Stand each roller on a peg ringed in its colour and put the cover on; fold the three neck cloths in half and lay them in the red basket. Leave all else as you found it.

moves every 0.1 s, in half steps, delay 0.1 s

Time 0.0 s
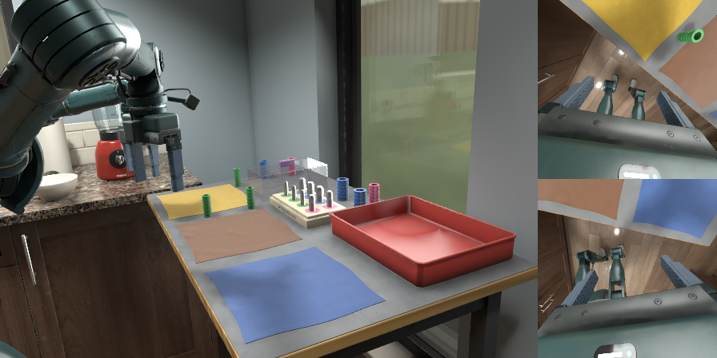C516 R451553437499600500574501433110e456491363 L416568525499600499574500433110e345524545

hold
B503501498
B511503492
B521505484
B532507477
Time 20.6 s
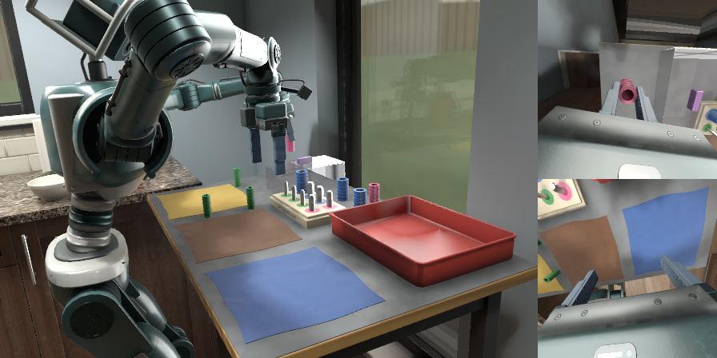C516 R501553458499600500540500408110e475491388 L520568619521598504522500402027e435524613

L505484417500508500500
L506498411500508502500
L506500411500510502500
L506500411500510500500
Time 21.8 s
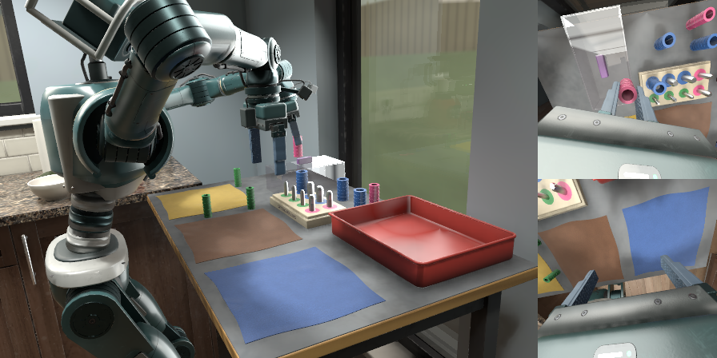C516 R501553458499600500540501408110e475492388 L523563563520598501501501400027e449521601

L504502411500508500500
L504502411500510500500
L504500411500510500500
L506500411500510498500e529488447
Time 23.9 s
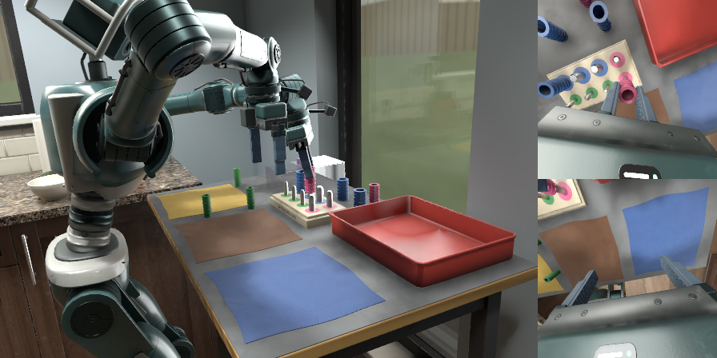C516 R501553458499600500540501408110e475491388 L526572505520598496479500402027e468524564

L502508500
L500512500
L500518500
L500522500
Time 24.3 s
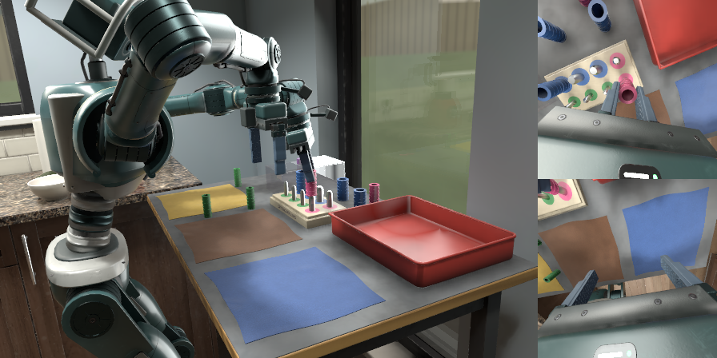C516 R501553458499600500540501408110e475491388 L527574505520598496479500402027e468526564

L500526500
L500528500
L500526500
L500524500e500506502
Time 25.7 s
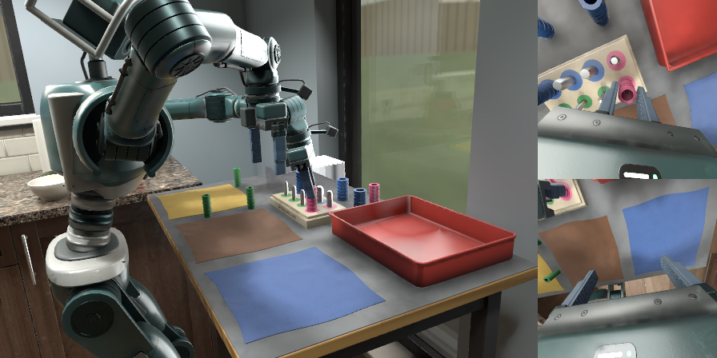C516 R501553458499600500540501408110e475491388 L527584505520598496479500402035e468530564

hold
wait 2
L500488500
L500472500
L498450502
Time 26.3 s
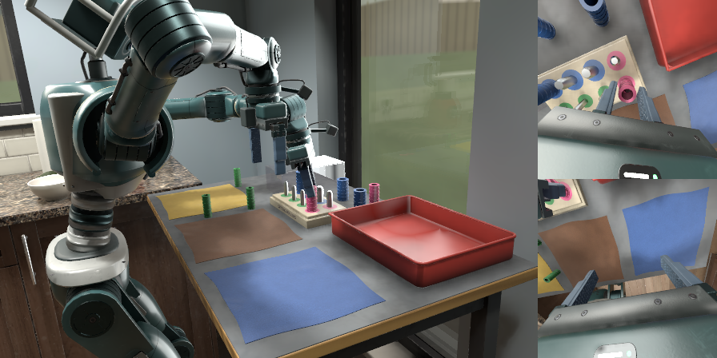C516 R501553458499600500540501408110e475491388 L527582505520598496480500402036e468530564

L493436511
L479448534500498502500
L465470557500498504503e481478562
L460486572500496504500e474488575
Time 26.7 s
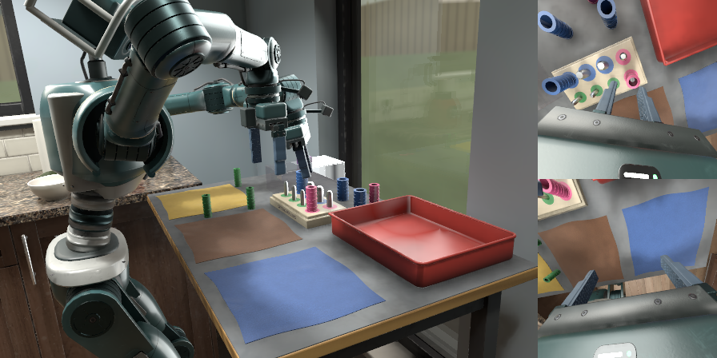C516 R501553458499600500540501408110e475491388 L524571510519598496480500402037e467525568

L456496574501496506500e472500573
L456500574501496506500e468502571
L456502574501496506503
L455502576501496506500
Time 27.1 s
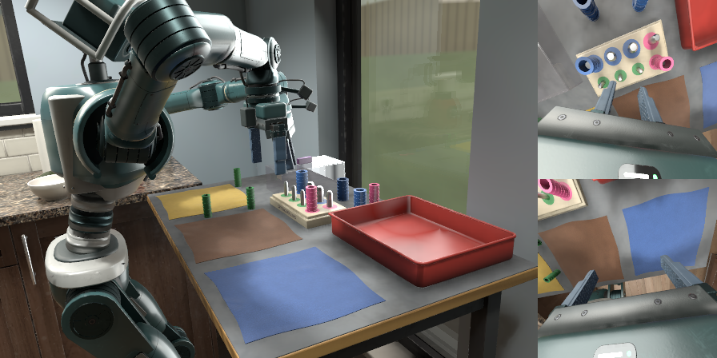C516 R501553458499600500540501408110e475492388 L514570526516599497483500401042e460523584

L455500576501496506500
L456500574501496506500
L456500574503496506503
L456502574503496506500e450498553
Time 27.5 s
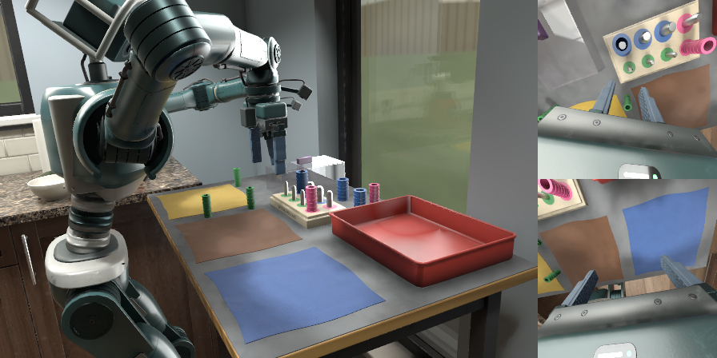C516 R501553458499600500540501408110e475492388 L504570543512599498486499401045e451525599

L456502574501496506500e446498551
L455500576501496506500e442504549
L455500576501496506503e440504545
L456500574501496506500e437498542
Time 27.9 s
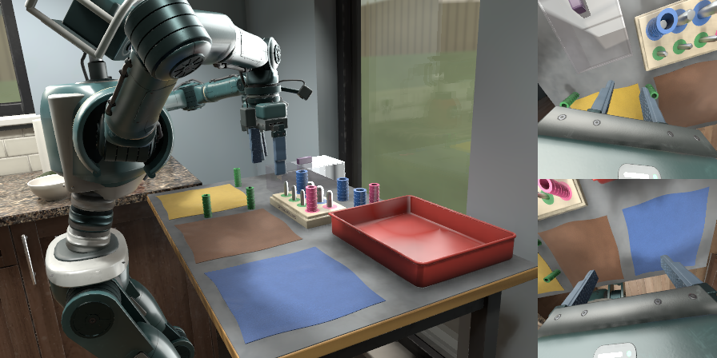C516 R501553458499600500540501408110e475491388 L494570559509600499489499401048e439525611

L456500574501496506500e437504538
L456500574503496506500e437504534
L457500576503496506503
L457500576500496504500
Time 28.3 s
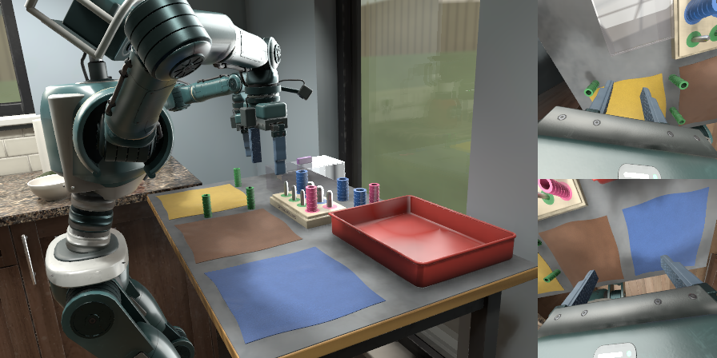C516 R501553458499600500540501408110e475491388 L484570576505600499492500400051e425526619

L454502574500496504500
L456514572501496506500
L463530563501496506500
L474554544502496504500
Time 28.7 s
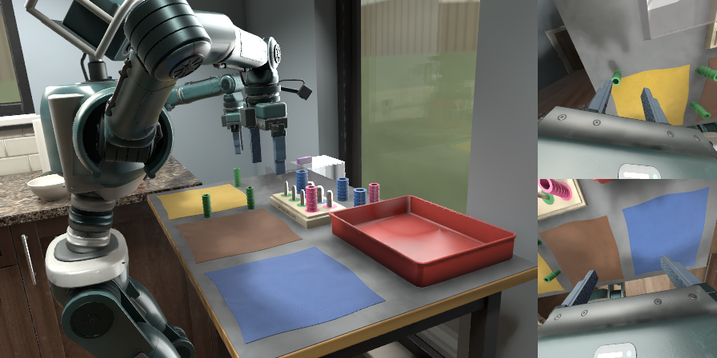C516 R501553458499600500540501408110e475491388 L475572592501600499495499400051e410527625

L486572525
L495576510
L498566502e496512500
L500546500e498508500
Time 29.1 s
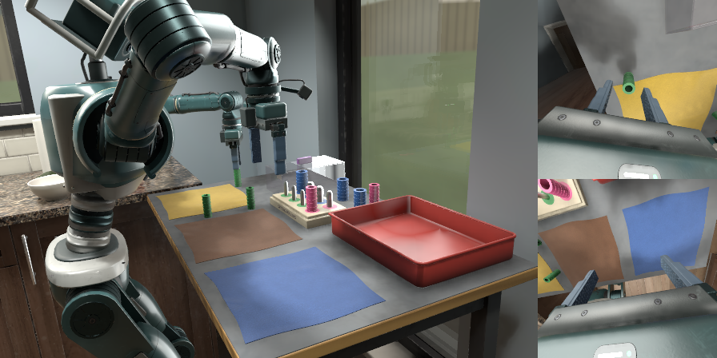C516 R501553458499600500540501408110e475491388 L472587597500600500496500400051e403533626

L502526500
L500512500
L500504500
hold
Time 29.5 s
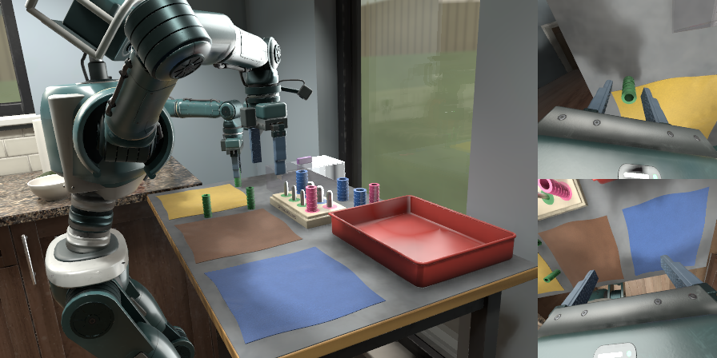C516 R501553458499600500540501408110e475491388 L472592597500600500497500400051e403534626

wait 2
R502500500
R504498496502504500500
R507498491504506500500
R513498489506508497500e491512485
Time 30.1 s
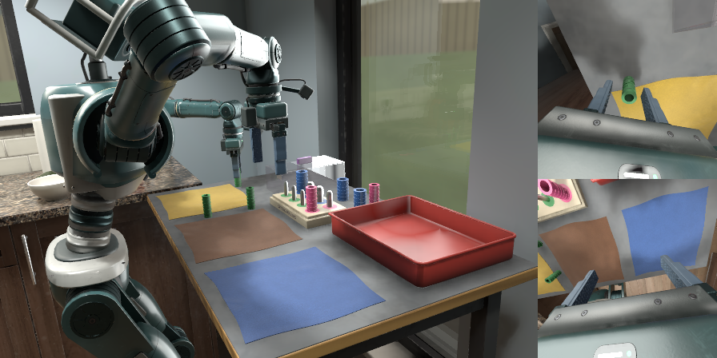C516 R502553458500600501538501407110e475492388 L472593597500600500497500400051e403534626

R517496484506512497500e486512483
R519494482508516497500e486522479
R522496480510518499500e486530475
R524498476512518499500e486536475
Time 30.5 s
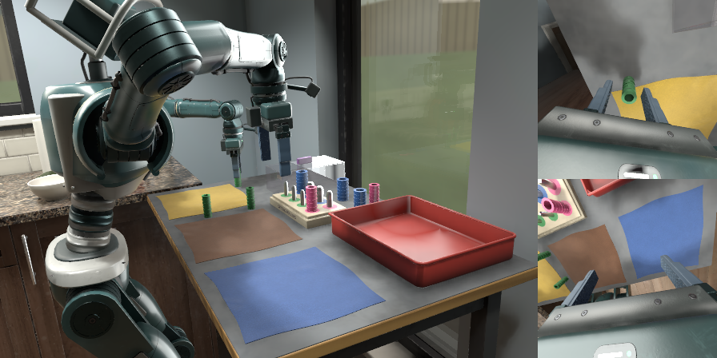C516 R505552455502600507529506404110e472496384 L472593597500600500497500400051e403534626

R526502476514520499500e485544471
R526504478516520501500e488550473
R526506480516520501500e492556477
R527510484516520503500e496560480
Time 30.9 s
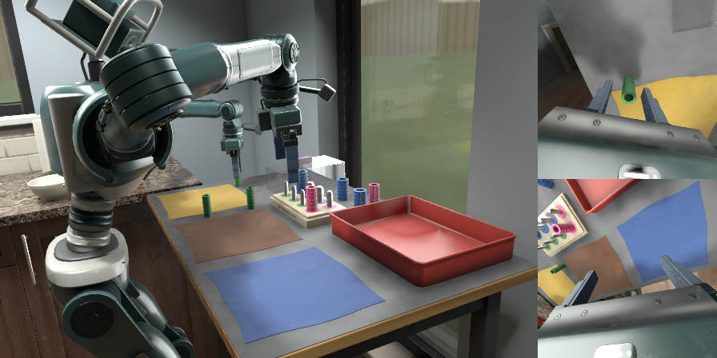C516 R511553450503598518514518403110e469506378 L472592597500600500497500400051e403534626

R527516492516518505500e505566486
R528520500518516504500e511570493
R527522508519512506500e516568497
R526522518517510507500
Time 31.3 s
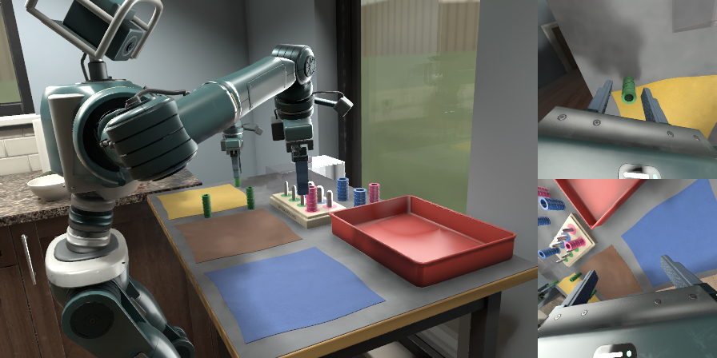C516 R517556449503595531501531405110e470520374 L472592597500600500497500400051e403534626

R525522530515506507500e535568515
R524522542513502507500e544564524
R525520552509498507500e551552534
R521516560507496505500e556546543
